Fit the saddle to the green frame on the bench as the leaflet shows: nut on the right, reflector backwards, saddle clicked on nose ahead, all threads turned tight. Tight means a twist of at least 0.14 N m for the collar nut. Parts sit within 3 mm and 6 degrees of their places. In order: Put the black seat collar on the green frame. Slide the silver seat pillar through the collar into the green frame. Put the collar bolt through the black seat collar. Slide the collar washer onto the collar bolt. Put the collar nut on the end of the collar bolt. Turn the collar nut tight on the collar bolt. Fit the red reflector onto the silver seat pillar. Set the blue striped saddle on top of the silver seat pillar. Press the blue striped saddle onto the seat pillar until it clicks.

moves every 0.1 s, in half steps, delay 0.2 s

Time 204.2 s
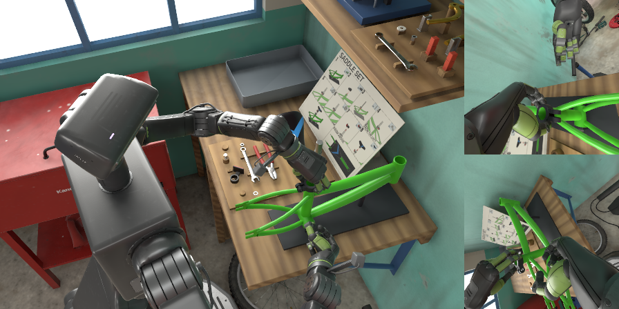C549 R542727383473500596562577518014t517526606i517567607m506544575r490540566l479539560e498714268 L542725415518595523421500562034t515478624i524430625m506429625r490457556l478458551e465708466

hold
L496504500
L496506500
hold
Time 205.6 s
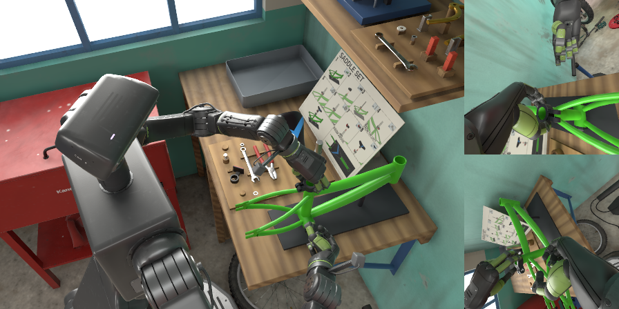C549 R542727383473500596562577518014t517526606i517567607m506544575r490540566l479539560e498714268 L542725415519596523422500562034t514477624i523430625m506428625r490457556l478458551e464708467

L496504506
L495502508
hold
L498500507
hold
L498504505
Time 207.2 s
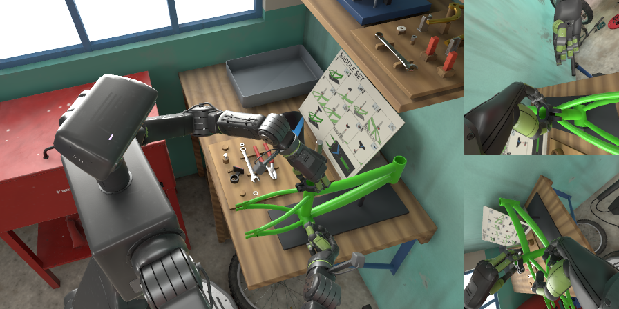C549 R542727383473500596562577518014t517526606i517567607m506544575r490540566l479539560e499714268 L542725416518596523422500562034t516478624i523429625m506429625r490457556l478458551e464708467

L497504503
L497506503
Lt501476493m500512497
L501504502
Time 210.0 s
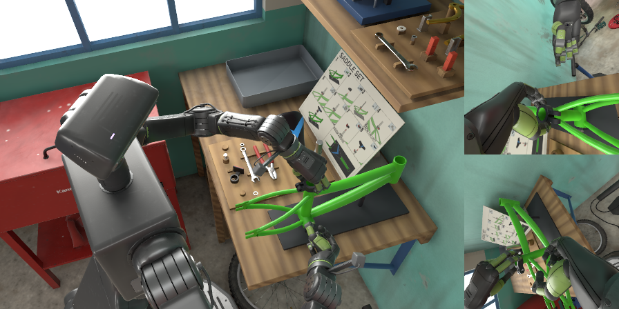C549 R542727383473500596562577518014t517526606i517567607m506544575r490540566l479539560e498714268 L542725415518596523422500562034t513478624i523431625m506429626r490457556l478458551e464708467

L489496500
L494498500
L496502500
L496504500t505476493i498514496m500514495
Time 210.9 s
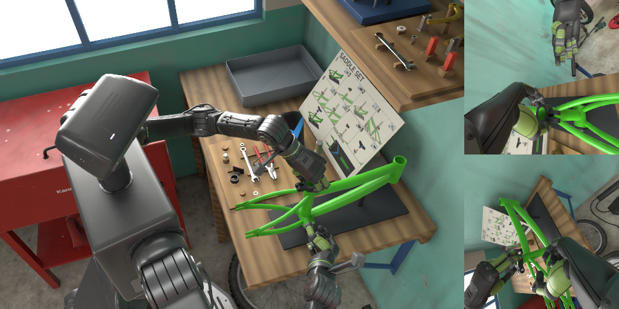C549 R542727383473500596562577518014t517526606i517567607m506544575r490540566l479539560e498714268 L542725415519595523422500562033t514478624i523430625m506428625r490457556l478458551e464708467

L497504503
hold
L494506502
L496508501
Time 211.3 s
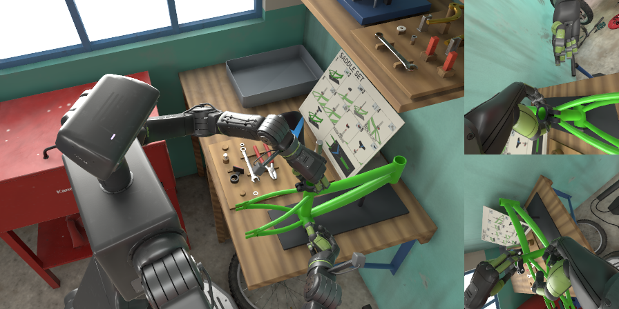C549 R542727383473500596562577518014t517526606i517567607m506544575r490540566l479539560e498714268 L542725415519596523422500563034t514478624i523430625m506428625r490457556l478458551e464708467

hold
L493504505t506475493i499513497m500512497
L495504504
L497506503
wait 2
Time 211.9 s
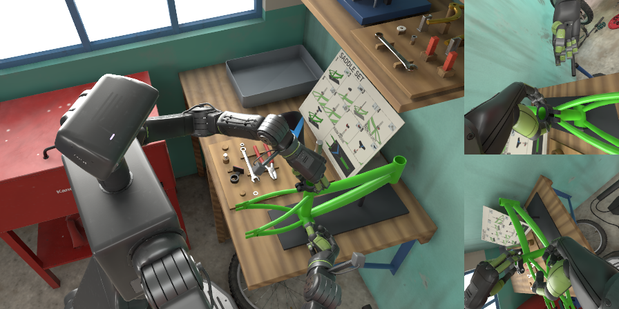C549 R542727383473500596562577518014t517526606i517567607m506544575r490540566l479539560e498714268 L542725415519596523422500563034t515478624i524430625m506428625r490457556l478458551e464708467

hold
L495504504
L494502507
L495502508
L493502509
L495500508
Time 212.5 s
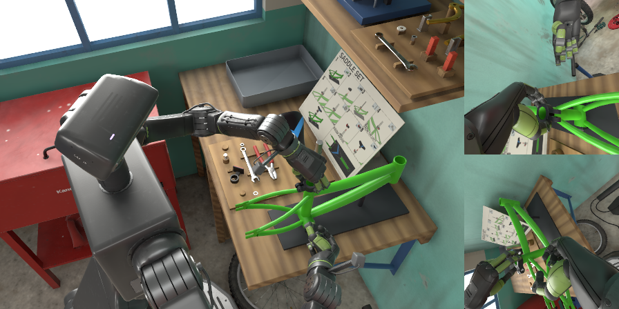C549 R542727383473500596562577518014t517526606i517567607m506544575r490540566l479539560e498714268 L542725415518596523422500563034t516477624i524430625m506428626r490457556l478458551e464708467

L498502505t503477493i498515496m500514495
L498504505
hold
L497506503
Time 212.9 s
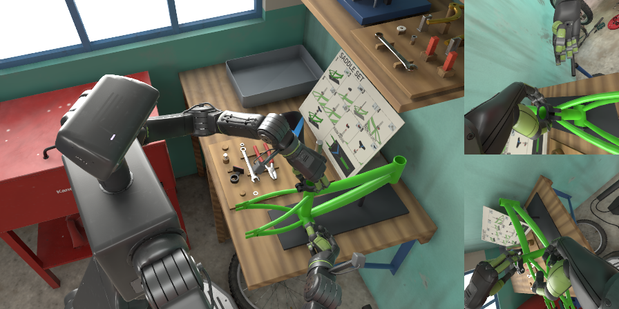C549 R542727383473500596562577518014t517526606i517567607m506544575r490540566l479539560e498714268 L542725416518596523422500563034t517477624i524429626m506428626r490457556l478458551e464708467

hold
L496504506t501476493m500513496
L497502510
hold
L499500509
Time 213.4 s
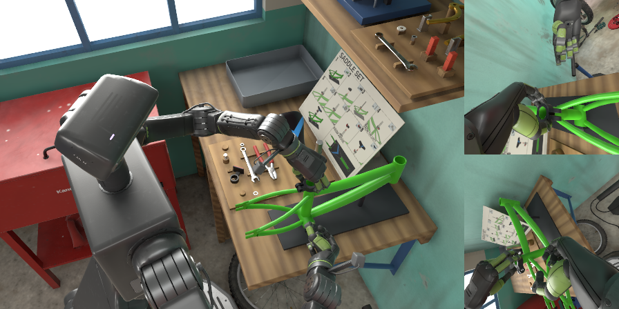C549 R542727383473500596562577518014t517526606i517567607m506544575r490540566l479539560e498714268 L542725416518596523422500563034t517477624i524429625m507428626r490457556l478458551e464708467

hold
L498502507
L498504505
L498506505
L497506503
L498506505
L500504506
L503502507
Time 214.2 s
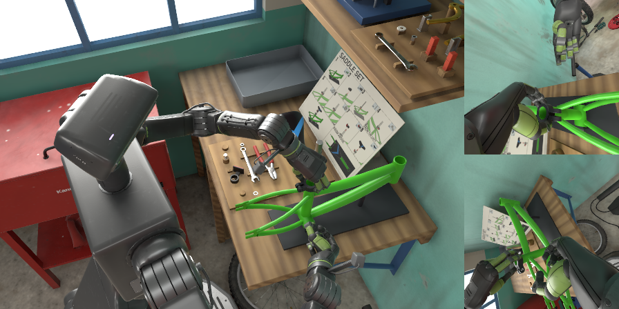C549 R542727383473500596562577518014t517526606i517567607m506544575r490540566l479539560e499714268 L542725416518596523422500563034t516477624i524430625m507428625r490457556l478458551e464708467

L503502507
L502500506
L500500504
L500504504
L499504503t500476493m499512496
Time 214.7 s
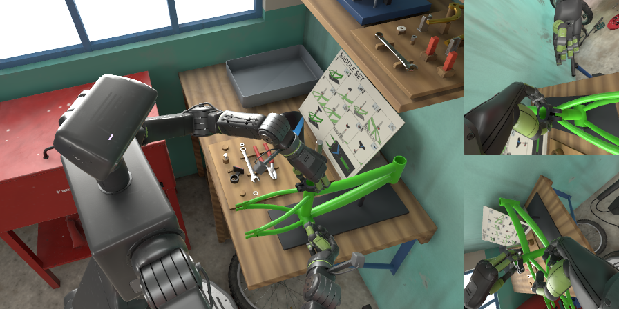C549 R542727383473500596562577518014t517526606i517567607m506544575r490540566l479539560e499715268 L542725416518596523422500563034t517478624i524430625m507429625r490457556l478458551e464708467

L497506503
hold
L501504504
L503502503
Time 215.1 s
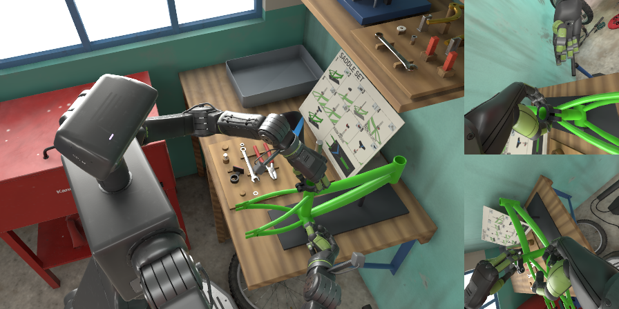C549 R542727383473500596562577518014t517526606i517567607m506544575r490540566l479539560e499714268 L542725416518596523422500563034t516478624i524430625m506429625r490457556l478458551e464708467

L503502503
L505500502t500475493i498512497
L499500503
hold
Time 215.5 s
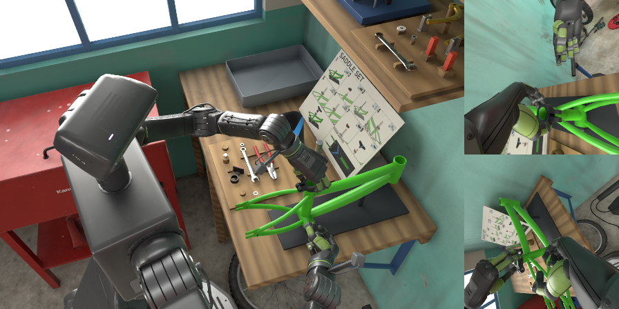C549 R542727383473500596562577518014t517526606i517567607m506544575r490540566l479539560e498714268 L543725415518596523422500563034t516479624i524431625m506430625r490457556l478458551e465708466

L498502505
L497504503
L497506503
L500506504
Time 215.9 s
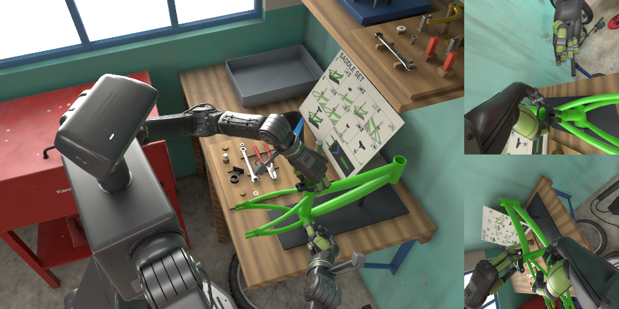C549 R542727383473500596562577518014t517526606i517567607m506544575r490540566l479539560e498714268 L542725415518596523422500563034t515479624i524431625m506430625r490457556l478458551e464708467

L501504502
L498502501
hold
L499504503
L496504501
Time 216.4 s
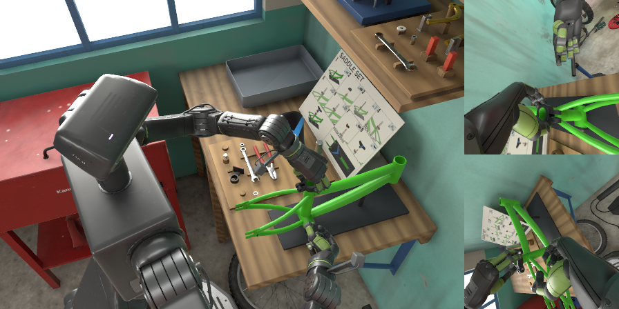C549 R542727383473500596562577518014t517526606i517567607m506544575r490540566l479539560e498714268 L542725415518596523422500562034t515479624i524431625m506430625r490457556l478458551e465708466

L496506501
Lt502474493
hold
hold
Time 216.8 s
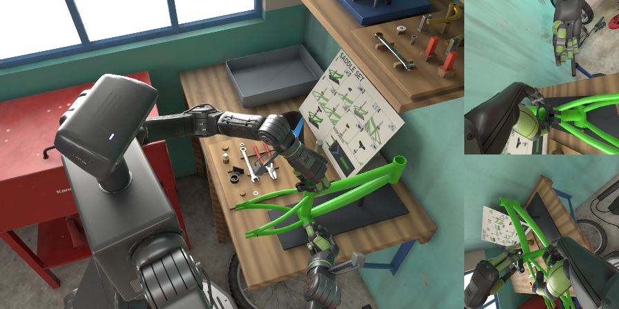C549 R542727383473500596562577518014t517526606i517567607m506544575r490540566l479539560e498714268 L542725415518596523422500562034t514479624i524431625m506430625r490457556l478458551e464708466

Lt501485497i499506498m500506498
L496500501t500499500i500501500m500501500
L494478502t500502500i500498500m500498500
L492456501t500501500i500499500m500499500
L489446511506506489500t500502500i500497500m500498500
L486452525514510480500t500505500i500494500m500495500r500501501l500500501
L486458542518512474500t500504500i500493500m500494500r500502504l500502504
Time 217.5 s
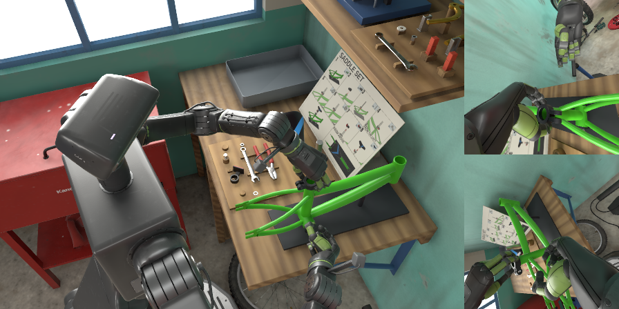C549 R542727383473500596562577518014t517526606i517567607m506544575r490540566l479539560e498714268 L542719415519595523422500563038t514481624i524429625m506428625r490457556l478458551e465705468

L486464553519514471500t501503500l500501503
L488474552519514471500r500502506l501502505
L490484545519514471500t501500500r500500504l501500503
L489496539519514471500r500500503l500500503
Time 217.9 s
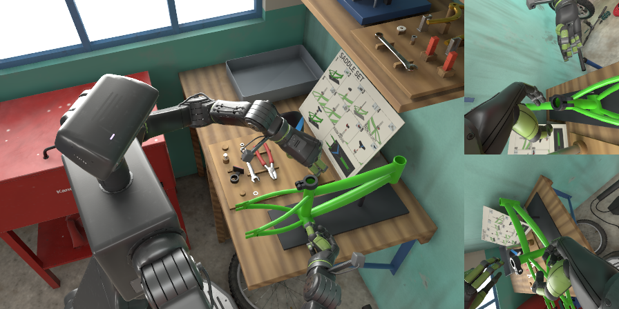C549 R542727383473500596562577518014t517526606i517567607m506544575r490540566l479539560e498714268 L540711423537587532428505570048t514485624i524423625m506422625r490458559l478460554e460703474

L489504539519514471500r500500502l500500502
L488514541519514471500r500500502
L488522541519514471500r500500502l501500501
L491532542519514471500r500500502l501500501
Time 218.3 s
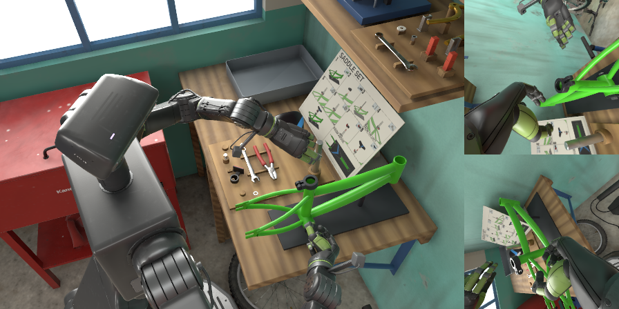C549 R542727383473500596562577518014t517526606i517567607m506544575r490540566l479539560e498714268 L539710433559572538438510578048t515485624i524422625m506421625r490459563l478460557e448706482

L493540542519514471500
L490550540519514471500r500501501
L490554540519514471500l500501501
L491554538519514471500
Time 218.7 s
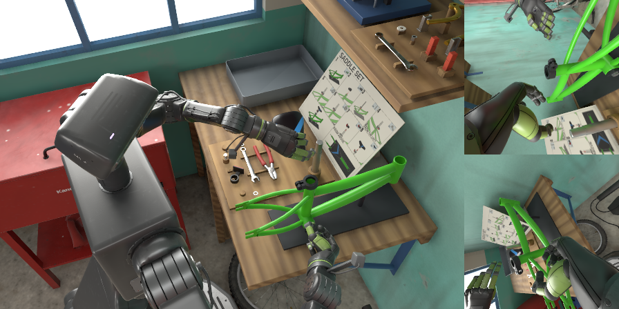C549 R542727383473500596562577518014t517526606i517567607m506544575r490540566l479539560e498714268 L538717443578548539450510586048t515485624i524422625m506421625r490459565l479460559e428713488

L492554535519514471500
L494554534519514471500
L496552534519514471500
L500548532521514470500
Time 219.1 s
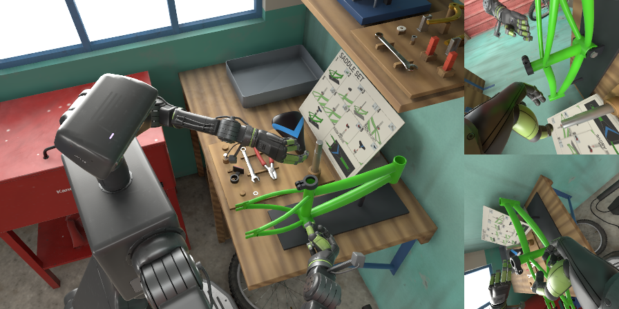C549 R542727383473500596562577518014t517526606i517567607m506544575r490540566l479539560e498714268 L537728451590525535462507592048t515485624i524422625m506421625r490460566l479461560e416718487

L507542529518512474500
L520528524511508483500
L531512518
L521502509
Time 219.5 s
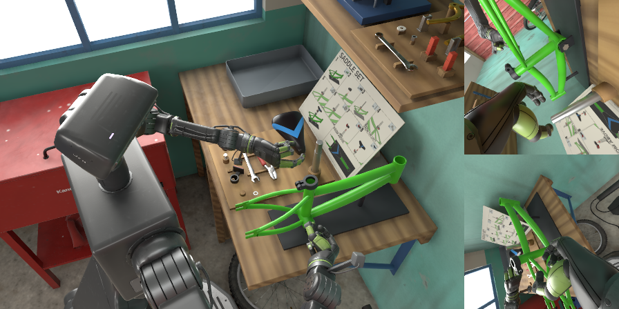C549 R542727383473500596562577518014t517526606i517567607m506544575r490540566l479539560e498714268 L538737457596504529471502596048t515485624i524422625m506421625r490460566l479461560e413722485

hold
L497498499
hold
hold
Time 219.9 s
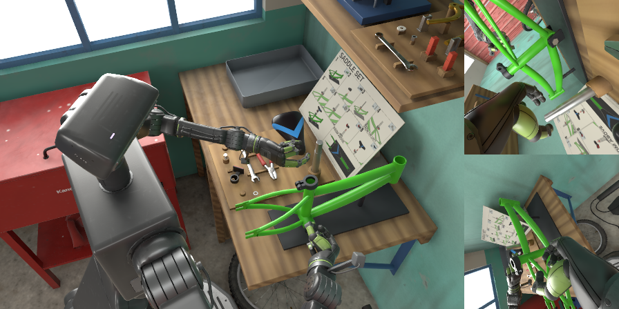C549 R542727383473500596562577518014t517526606i517567607m506544575r490540566l479539560e498714268 L543739459596500528472501596048t515485624i524422625m506421625r490460566l479461560e417722484

hold
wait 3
L499498498
hold
hold
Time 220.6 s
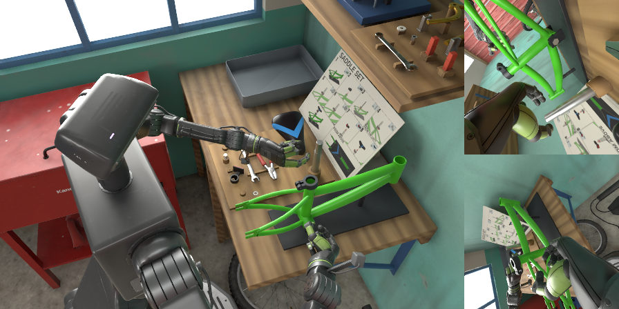C549 R542727383473500596562577518014t517526606i517567607m506544575r490540566l479539560e498714268 L542739459596501528472501596048t515485624i524422625m506421625r490460566l479461560e417722484

hold
L514498503500502500500
L527498504
L532498505500502500500
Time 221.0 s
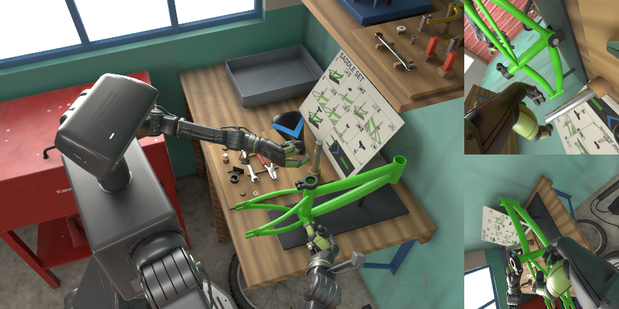C549 R542727383473500596562577518014t517526606i517567607m506544575r490540566l479539560e498714268 L544739459596501527473501596048t515485624i524422625m506421625r490460566l479461560e419722484

L527498504500502500500
L524496506
L521498505
L523498508
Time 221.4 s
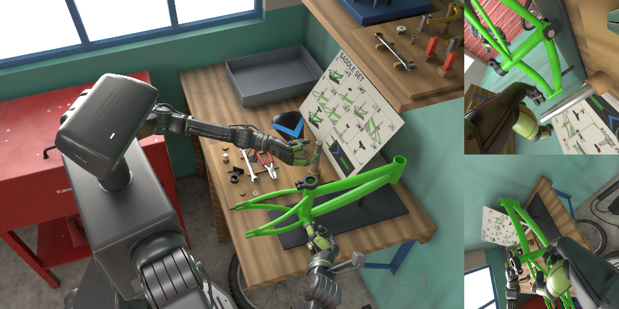C549 R542727383473500596562577518014t517526606i517567607m506544575r490540566l479539560e498714268 L551739460597501526474501597048t515485624i524422625m506421625r490460566l479461560e426720484

L522498507
L512498504
hold
hold
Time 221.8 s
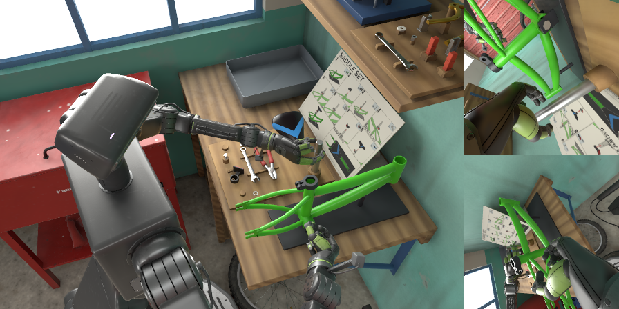C549 R542727383473500596562577518014t517526606i517567607m506544575r490540566l479539560e498714268 L555740461597501526474501597048t515485624i524422625m506421625r490460566l479461560e430720483

Lt500494500i500506500m500506500
Lt500488500i500512500m500512500
Li500512500m500512500
Lt500490500i500512500m500512500
Lt500491500i500505500m500505500
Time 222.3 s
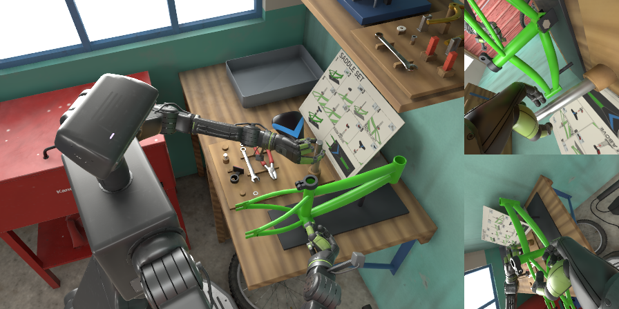C549 R542727383473500596562577518014t517526606i517567607m506544575r490540566l479539560e498714268 L555740461597501526474501597033t515478624i524430625m506429626r490460566l479461560e430720483

Lt500492500i500505500m500505500
Lt500497499i499503499m500503499
Lt501485495i498510497m499510496r500499498l500499498
Lt503473488i497516494m499515492r500500497l501500497
